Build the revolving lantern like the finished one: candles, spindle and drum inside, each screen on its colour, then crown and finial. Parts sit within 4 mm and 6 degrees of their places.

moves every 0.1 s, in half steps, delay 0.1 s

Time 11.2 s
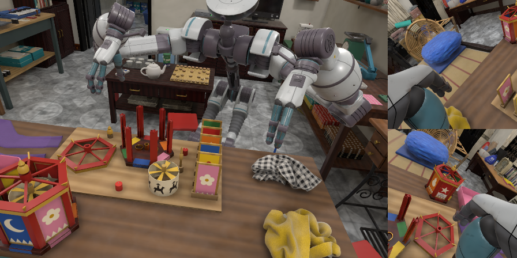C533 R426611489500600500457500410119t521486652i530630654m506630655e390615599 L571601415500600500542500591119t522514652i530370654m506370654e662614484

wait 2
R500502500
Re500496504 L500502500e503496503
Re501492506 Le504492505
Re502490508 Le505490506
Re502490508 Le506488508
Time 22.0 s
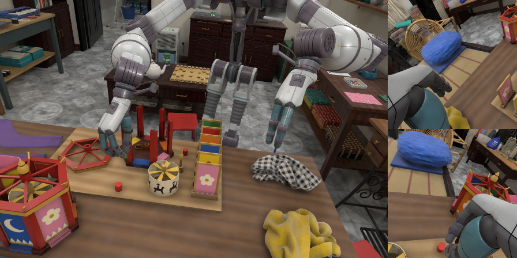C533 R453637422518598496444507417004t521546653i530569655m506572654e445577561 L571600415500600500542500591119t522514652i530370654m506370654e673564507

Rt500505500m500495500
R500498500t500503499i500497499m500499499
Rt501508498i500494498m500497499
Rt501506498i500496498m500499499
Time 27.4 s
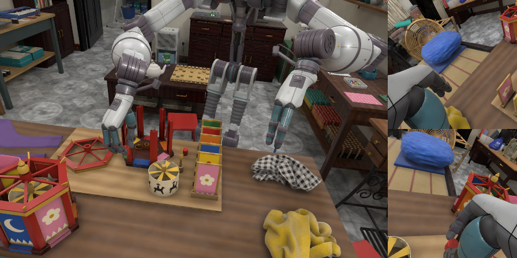C533 R456633427518598497447507415015t521539653i530575655m506575654e439577565 L571601415500600500542500591119t522514652i530370654m506370654e673564507

R554456623503480497500e428508584
R553458621503480497500e438504581
R549472612504480498500
R542484595504482498500
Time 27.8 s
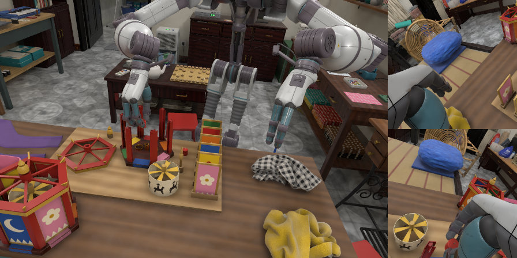C533 R467623450518598499458507409015t521539653i531575654m505574654e424579582 L571601415500600500542500591119t522514652i530370654m506370654e673564507

R530504565
R516522535503494497500
R506524513
hold
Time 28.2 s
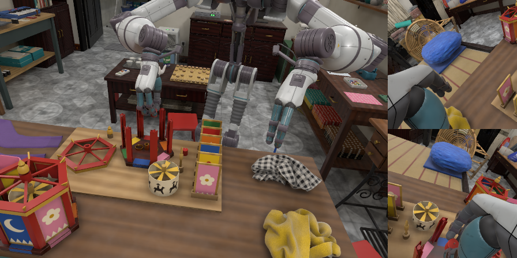C533 R473622465519598501466507406015t521539653i531575654m505574654e419580592 L571601415500600500542500591119t522514652i530370654m506370654e673564507

hold
R500500500502500499500
R500500500
hold
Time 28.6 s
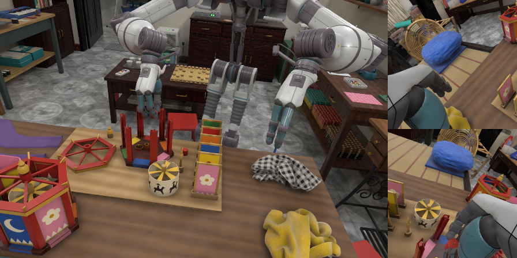C533 R473624465519598502466508406015t521539653i531575654m505574654e419580592 L571601415500600500542500591119t522514652i530370654m506370654e673564507

R501506497501500502500
R502522499
R502548499500500504500
R500584500
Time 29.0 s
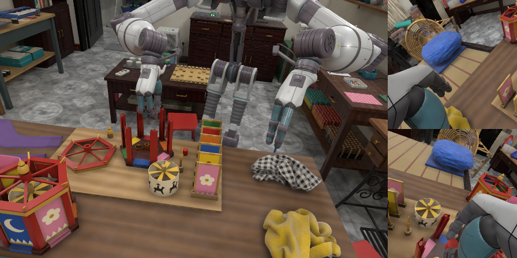C533 R473625465519598502466509406015t521539653i531575654m505574654e419581592 L571601415500600500542500591119t522514652i530370654m506370654e673564507

R500610500
R500624500e526552512
R500612500e525548511
R500582500e519536507
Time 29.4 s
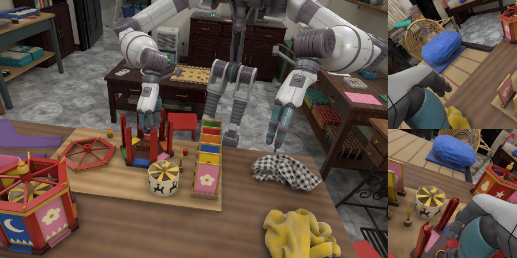C533 R473645465517598503466509406015t521539653i531575654m505574654e423588593 L571601415500600500542500591119t522514652i530370654m506370654e673564507

R500548500
R500520500
hold
hold
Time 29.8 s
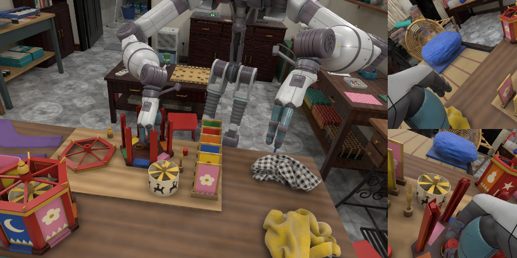C533 R473657465517598502466508406015t521539653i531575654m505574654e425593594 L571601415500600500542500591119t522514652i530370654m506370654e673564507

hold
R501512502
R501522502501500502500
R501530502t502511497i499492498m501497499
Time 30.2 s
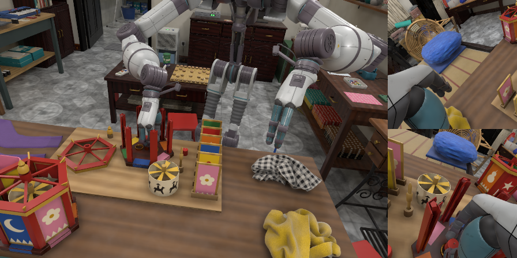C533 R473657465517598502466508406015t521539653i531575654m505574654e426594595 L571601415500600500542500591119t522514652i530370654m506370654e673564507

R500526500
R497518499
R500508500
hold
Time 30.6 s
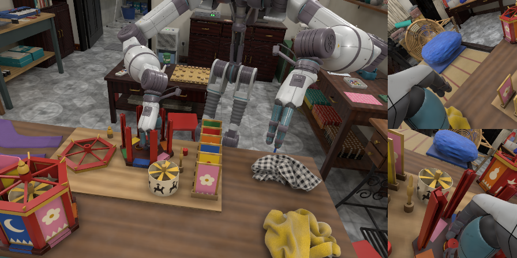C533 R473662465516599502466508406015t522539653i530575655m506574653e427595594 L571601415500600500542500591119t522514652i530370654m506370654e673564507

hold
hold
Rt501510498i499493498m500498500 Lt500499500i500501500m500501500
R500504500t500504499i500497499m500499500 Lt500496501i500504501m500505500
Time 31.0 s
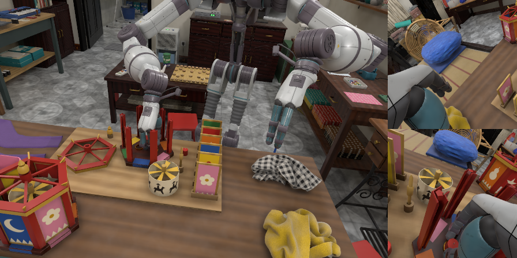C533 R473662465516599502466508406015t522539653i530575655m506574653e427595594 L571601415500600500542500591119t522514652i530370654m506370654e672564507

Rt500500499i500501500m500501500 Lt500493501i500507501m500508500
Rt500499500 Lt500491501i500509501m500510500
R500502500i500501500m500502500 Lt500490500i500510500m500510500
R500498500i500501500 L498500501t500490500i500510500m500510500
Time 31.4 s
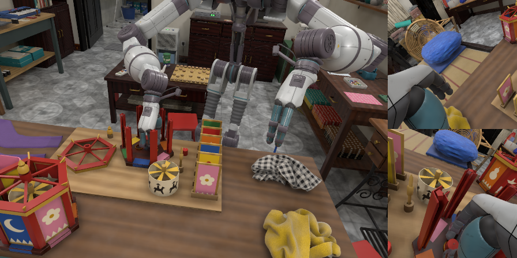C533 R473662465516599502466508406018t522537653i530576655m506574652e427595594 L571601415500600500542500591104t522504653i530381655m506380654e673564507

R500482500t500499500i500503500m500504501 L487506510500498500500t499490500i500510500m500510500
R500460500t500497500i500503500m500505501 L471512522500496500500t499489500i500510500m500511500
R499420498 L451520538500494500500t500489500i500510500m500511500
R498392501t500499500i500503500m500502501 L438524548500490500500t500489500i500510500m500511500
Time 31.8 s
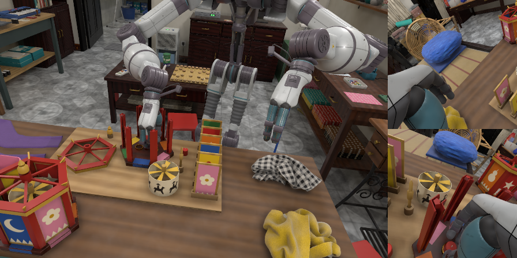C533 R473657465516599502466508406023t522535653i530579655m506578653e426594594 L567602417500600500540500591077t521491653i530394655m506394654e672565507

R500368500m500502501 L431528556500490500500t500490500i500510500m500510500
R497366503e477450488 L430528554500490500500t500490500i500511500m500510500
R485380516 L432530553500490500500t500491500i500511500m500511500
R469402534503498501500 L432530553502490499500t500491500i500506500m500510500e457526487
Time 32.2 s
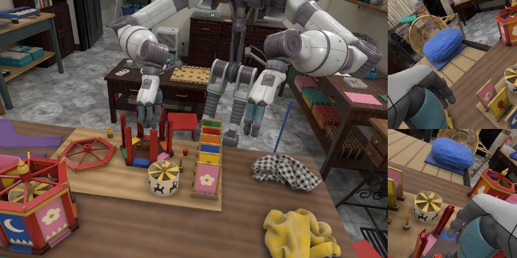C533 R473631466516599502466507406026t522535653i530581655m506581654e421584593 L554608428500600500534500594050t521478653i530408655m506407654e666571505

R441430562502498504500 L433530555502490499500t500492500i500506500m500505500e454526486
R417444582500496504500 L430524554499490498500t500497500m500503500e450528488
R402456598500496504500 L431526556499490498500t500497500e447532489
R401456600500496504500 L429526557500490500500t501496499i500504499m500503499e443532491
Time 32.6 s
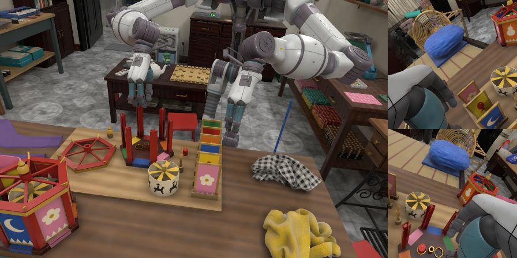C533 R460618478513599502467506406026t522535653i530582655m506581654e411576603 L540613439500600500527500596035t521470653i530415655m506415655e657576503

R404458601501498506500 L432528553500490500500t500499500i500501500m500501500
R405458599501498506500 L434530552500490500500t500499500
R405456599501496506500 L434530552500490500500t500501500
R401458600501496506500 L432530553502490499500i500499500
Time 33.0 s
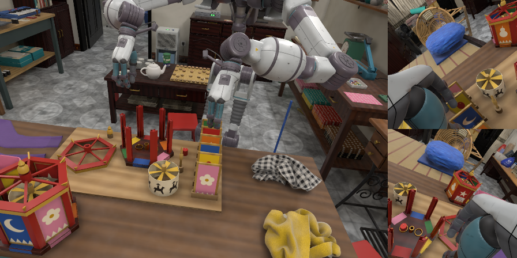C533 R441608498509600501469504405026t522535653i530582655m506581654e401567626 L527619450500600500520500598032t521468653i530416655m506416654e645583501

R401456600500496504500 L432530553501490497500e430530497
R400456599500496504500 L434534552499490498500e431528499
R403458600500496504500 L437542549499490498500e436532505
R405458599499498507500 L442552546500492500500e441538510
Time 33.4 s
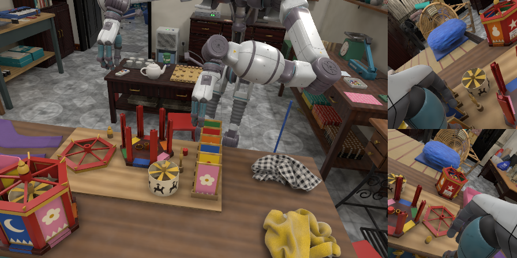C533 R421600519505600501472502404026t522535653i530582655m506581654e395555651 L513625460500600500513500599033t521469653i530416655m506416654e631590501

R409458594499498507500 L452562540500492500500e452538515
R418460584500496504500 L461574531500494500500e463538519
R436470562501498502500 L476582520e477536522
R459484541501498502500 L485584511500498500500e490532522
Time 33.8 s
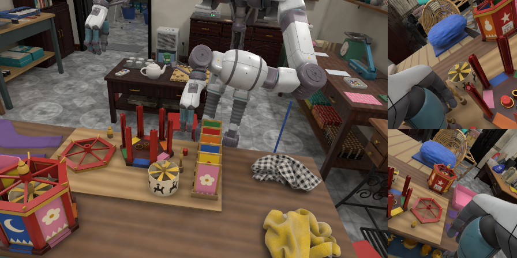C533 R403591537501600500474500403026t522535653i530582655m506581654e396541674 L504638468500600500508500600033t521469653i530416655m506416654e621597504

R482494517 L495576503e499526518
R494496505 L497554499
L502530499
hold
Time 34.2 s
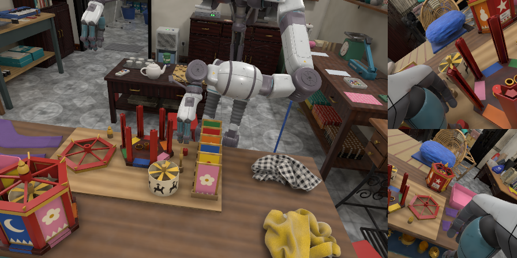C533 R399590540500600500474500403026t522535653i530582655m506581654e398537680 L503652468500600500507499600033t521469653i530416655m506416654e619602507

L500500500
hold
hold
hold
hold
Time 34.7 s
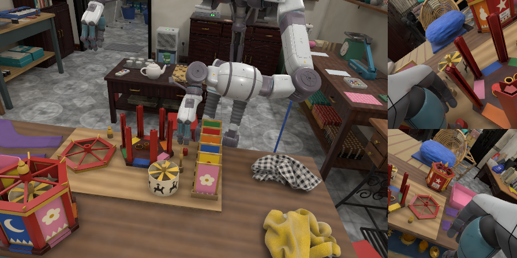C533 R399590541500600500474500403026t522535653i530582655m506581654e398537680 L503652469500600500507500600033t521469653i530416655m506416654e620603508

R501500497
hold
hold
hold
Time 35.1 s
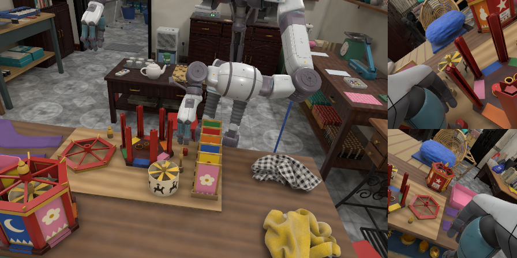C533 R400590540500600500474500403026t522535653i530582655m506581654e397538680 L503652469500600500507500600033t521469653i530416655m506416654e620603508

L505514496t500498500i500502500m500502500
L508530494t500496499i500504499
L512552492t500500501i500502500m500501500
L508562494t500499500i500502500m500501500
L506558495t500493499i500505499m500503499e505514511
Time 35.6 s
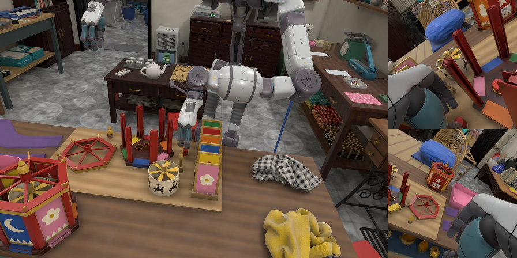C533 R400590540500600500474500403026t522535653i530582655m506581654e397538680 L504658468500600500507500600028t521467653i530418654m506418654e621605509

L500540500t500499500i500499500m499500500e501508506
L499518498m500499500
hold
hold
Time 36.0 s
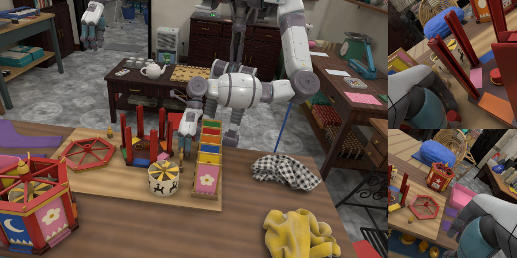C533 R400590540500600500474500403026t522535653i530582655m506581654e397538680 L504666467500600500507500600026t521465653i530419654m506419654e621607511

hold
hold
Lt500497500i500504500m500503500
Lt500495500i500505500m500505500
Li500505500
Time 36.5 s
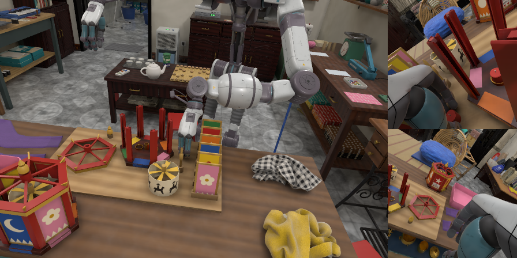C533 R400590540500600500474500403026t522535653i530582655m506581654e397538680 L505667467500600500507500600025t521464653i530420655m506420654e621607511

Lt500496500i500505500m500505500
Lt500496500i500505500m500505500
Lt500501500i500501500m500505500
Lt500496499i500503499m500500499
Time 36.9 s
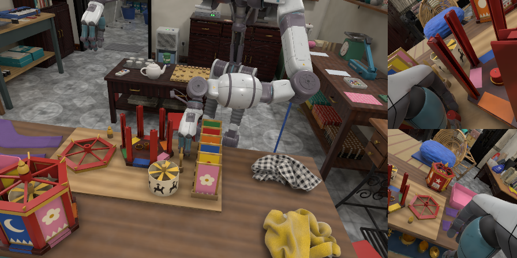C533 R400590540500600500474500403026t522535653i530582655m506581654e397538680 L505666467500600500507500600017t521462654i530424655m506425655e621607511

Lt501491497i500505498m500500499
Lt501490497
Lt501492498m500502499
L500490500i500506498m500503499
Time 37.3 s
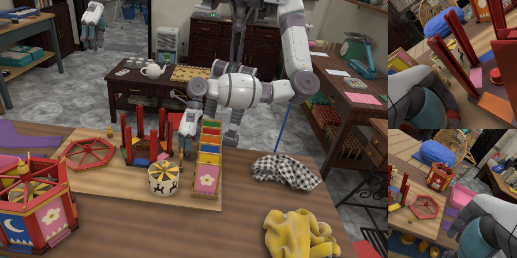C533 R400590540500600500474500403026t522535653i530582655m506581654e397538680 L505667467500600500507500600016t522460653i530424655m506424654e621607511

L500474500
L500442500t501492498
L500408500e503470477
L500378500t501491498e499458470
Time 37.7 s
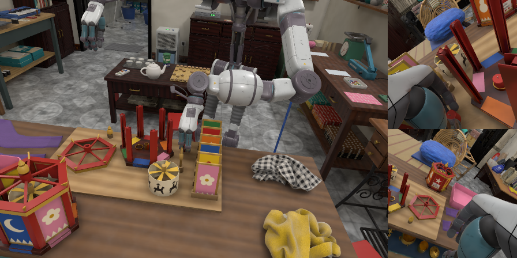C533 R400590540500600500474500403026t522535653i530582655m506581654e397538680 L505659467500600500507500600016t521460653i530425654m506425654e621606510

L500364500t501490497i500507498m500503499e495452465
L491364500500504500500t501489497m500504499e486452465
L473372499502512499500i499508498e472450462
L440394499501526497500
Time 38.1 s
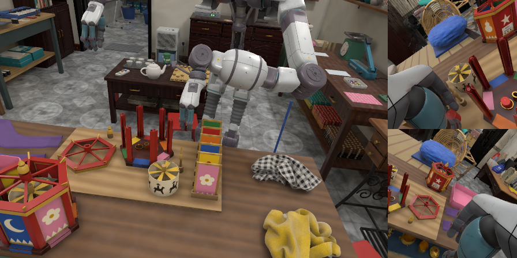C533 R400590540500600500474500403026t522535653i530582655m506581654e397538680 L503633467499600500509501600015t522460653i530425654m506425654e621597504

L405426499501542497500
L377468501500554500500
L363498499501558502500e422476488
L365514498501558502500e422478492
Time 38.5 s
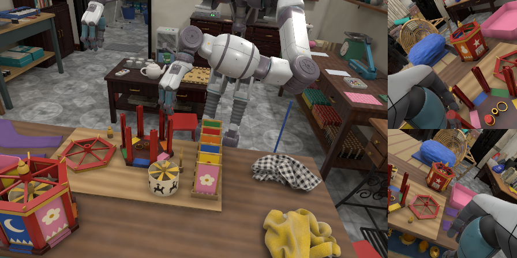C533 R400590540500600500474500403026t522535653i530582655m506581654e397538680 L484620467501600500538500593015t522460653i530425655m506425654e609589498

L376516498499554503500e425480495
L403516499499544503500
L434510500499530503500
L464504499500516504500
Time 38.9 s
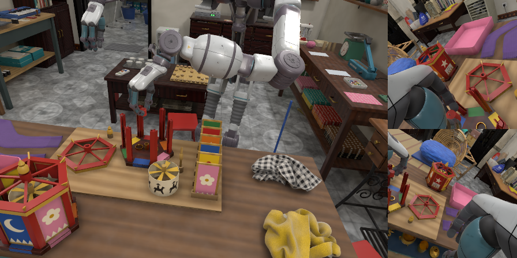C533 R399590540500600500474500403026t522535653i530582655m506581654e397538680 L461623467502600500567499574015t522460653i530425655m506425655e593585497

L487504500
hold
hold
hold
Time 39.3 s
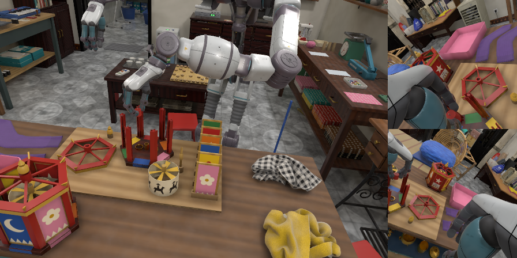C533 R400590540500600500474500403026t522535653i530582655m506581654e397538680 L458623467500600500570500571015t522460653i530425655m506425655e590585497

L499516503496500502500
L500538504495500503500
L502576504
R500500500 L501604502497500503500e508542523
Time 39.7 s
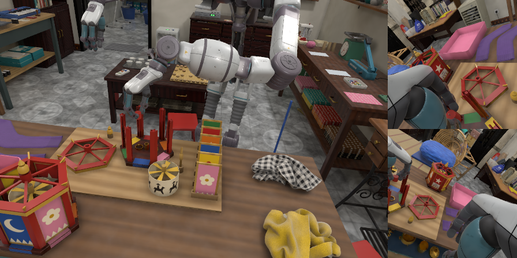C533 R400590540500600500474500403026t522535653i530582655m506581654e397538680 L458628467499600498570502571015t522460653i530425655m506425655e591587498

L500622500
L500620500
L500592500
L500560500
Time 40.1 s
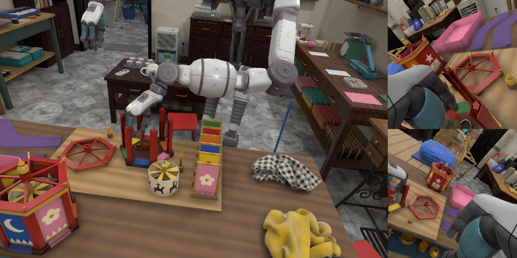C533 R400590540500600500474500403026t522535653i530582655m506581654e397538680 L458652467498600497570503571015t522460653i530425655m506425655e592596503

L499526498
hold
hold
hold
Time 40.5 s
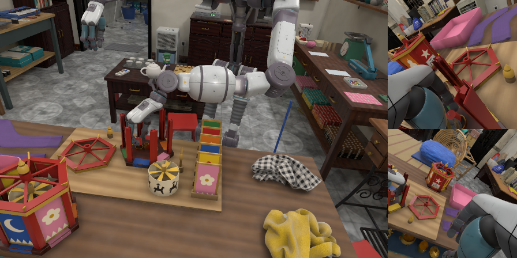C533 R400590540500600500474500403026t522535653i530582655m506581654e397538680 L458657467498600497570504571015t522460653i530425655m506425655e592599506

hold
L501510502501500497500
L502520504
L500528504e495502503
L499526503502500499500
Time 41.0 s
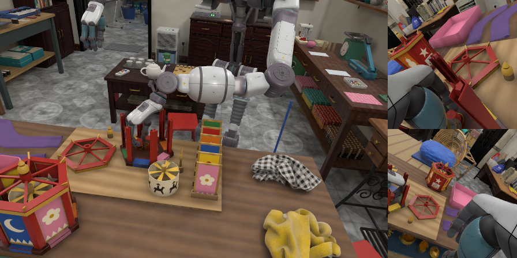C533 R399590540500600500474500403026t522535653i530582655m506581654e397538680 L458659468499600498570503571015t522460653i530425655m506425655e591600506

L499514498
hold
L501506502
hold
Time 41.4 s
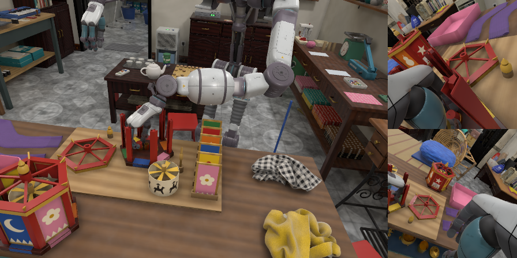C533 R400590540500600500474500403026t522535653i530582655m506581654e397538680 L458662467499600498570502571015t521460653i530425655m506425655e591600506

hold
Lt500495499i500504499m500502499
L501502502t500501500i500501500m500501500
Li500499500m500499500
hold
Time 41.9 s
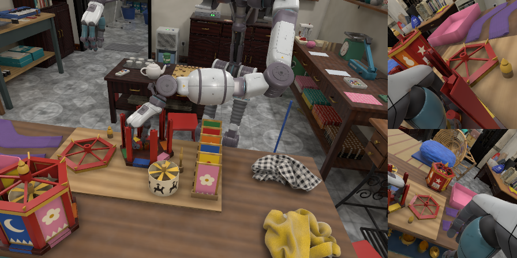C533 R400590540500600500474500403026t522535653i530582655m506581654e397538680 L458662468499600498570502571016t521461653i530424655m505424655e591600506

L503500501t500501500i500499500m500499500
L502494499i500499500m500499500
L500480500t500504500i500496500m500496500
L500462500t500502500i500496499
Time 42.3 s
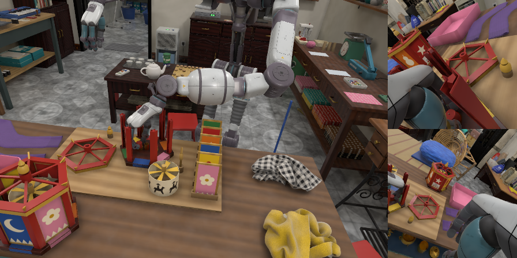C533 R399590540500600500474500403026t522535653i530582655m506581654e397538680 L458662468499600498570502571019t521462653i530422655m505422655e591600506

L500426500
L500396500
L500372500t501501500e502450466
L502370499e501444464
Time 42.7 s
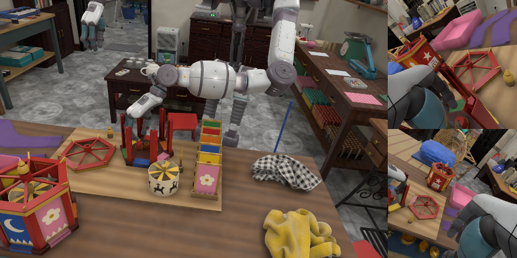C533 R400590540500600500474500403026t522535653i530582655m506581654e397538680 L458648468499600498570502571025t521464653i530419654m505419655e592596503

L510386493500504500500e509448467
L525412487502510499500
L557448467502522499500
L590472448502534499500
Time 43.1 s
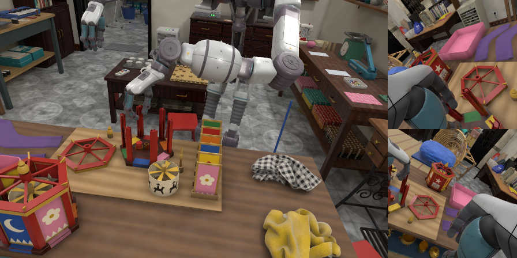C533 R399590540500600500474500403026t522535653i530582655m506581654e397538680 L460626467499600498572503569026t522465653i530418654m505419655e594586497

L612488433502544499500
L621492427502546499500e614464485
L622498426504546498500
L616506431504544498500
